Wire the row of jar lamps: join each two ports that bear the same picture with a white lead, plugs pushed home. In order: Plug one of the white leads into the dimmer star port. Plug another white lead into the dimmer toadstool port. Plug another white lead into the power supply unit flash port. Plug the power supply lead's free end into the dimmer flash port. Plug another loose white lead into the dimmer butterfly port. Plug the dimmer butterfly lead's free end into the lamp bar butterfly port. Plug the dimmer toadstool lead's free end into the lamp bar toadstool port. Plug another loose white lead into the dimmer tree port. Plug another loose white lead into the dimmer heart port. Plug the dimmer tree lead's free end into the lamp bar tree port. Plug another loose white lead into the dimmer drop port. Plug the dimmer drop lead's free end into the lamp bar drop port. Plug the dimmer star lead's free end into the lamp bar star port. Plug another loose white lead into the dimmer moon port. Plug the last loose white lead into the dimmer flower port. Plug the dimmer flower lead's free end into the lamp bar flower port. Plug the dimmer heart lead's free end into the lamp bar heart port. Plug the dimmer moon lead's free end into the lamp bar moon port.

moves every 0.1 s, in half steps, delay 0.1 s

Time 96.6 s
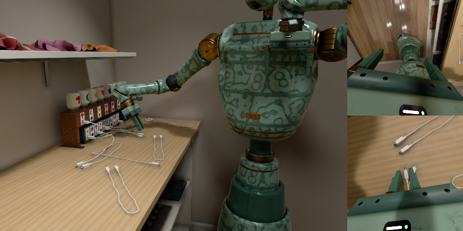C513 R459593577548586485472499404020e499538612 L588516463500600500417500555110e651466426

R516518500
R506528501
R504528499
R500522500
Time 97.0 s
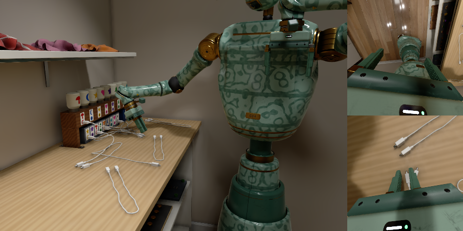C513 R462597577547587485470500405020e503541612 L588516463500600500417500555110e651466426

R484514506
R471506509
R476502506
R491500504
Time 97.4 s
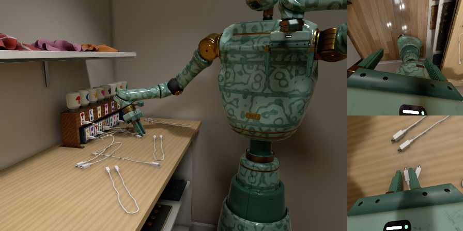C513 R458601578547587485470500405020e500542609 L588516463500600500417500555110e651466426

hold
R500498500500500500500
hold
hold
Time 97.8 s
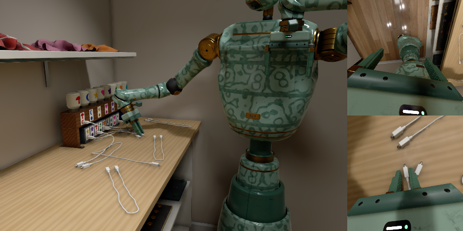C513 R458601578547587485470500405020e500542609 L588516463500600500417500555110e651466426

hold
hold
R502498500500500500479
hold
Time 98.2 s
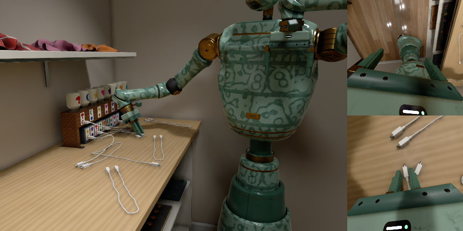C513 R458601578547587485470500405020e500542609 L588516463500600500417500555110e651466426

hold
hold
R500496500
R500480500
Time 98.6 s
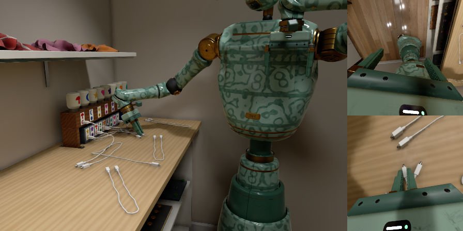C513 R458601578547587485470500405010e500542609 L588516463500600500417500555110e651466426

R500464500500502500500
R494464499500516500500
R488470497500532500500e505490514
R484476496500538500500
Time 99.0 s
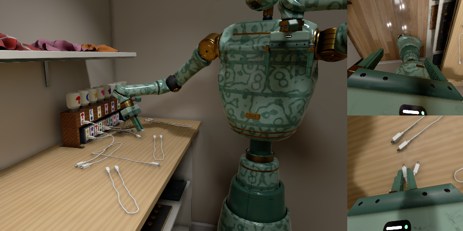C513 R457594578546587481462500407010e499538612 L588516463500600500417500555110e651466426

R483480496500538500500
R481482495500538500500
R478482497498540500500
R478482497498540500500
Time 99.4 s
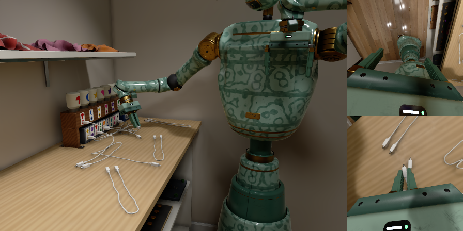C513 R453590577538587469437500422010e501537614 L588516463500600500417500555110e651466426

R478482497500538500500
R478482497500538500500
R478482497500538500500e514508503
R476484498500540500500
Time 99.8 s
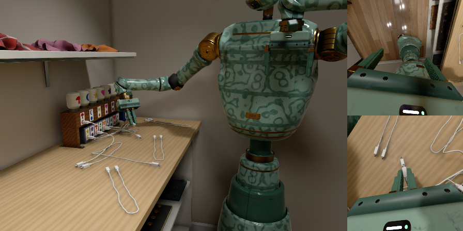C513 R448586576528587459417500444010e502536616 L588516463500600500417500555110e651466426

R476486498500538500500
R476486498500538502500
R476486498500538502500
R476488498498538500500
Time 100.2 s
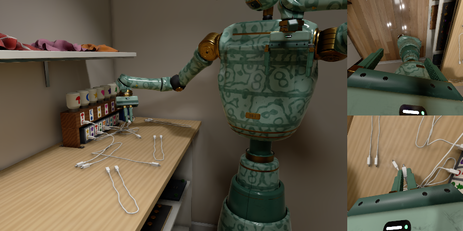C513 R442583575514587452405499470010e505538617 L588516463500600500417500555110e651466426

R476490498498538500500
R475492500500540500500
R475494500500538500500
R475494500500538500500
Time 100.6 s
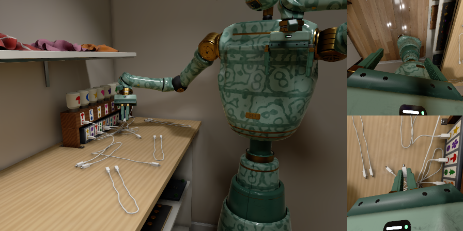C513 R436581575499586449400500502010e508540618 L588516463500600500417500555110e651466426

R475494500500538500500e512516493
R477498501500538502500
R478500499500538502500
R475500500500540500500
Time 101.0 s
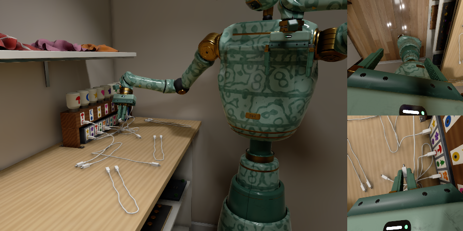C513 R432580575486586451404500527010e510542616 L588516463500600500417500555110e651466426

R477502501500540500500
R477502501500538500500
R479504501500538500500
R479506503500538502500
